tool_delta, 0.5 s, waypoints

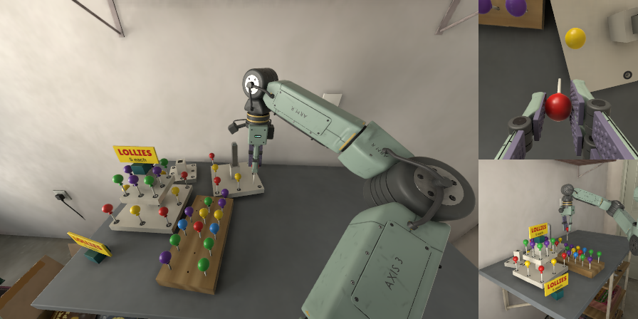R 52 303 437, 0 100 -1, 6 1 100, 23. Base. Camera 471, 0 54 84, 100 0 0

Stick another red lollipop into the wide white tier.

R475538524499500500495 B500500500
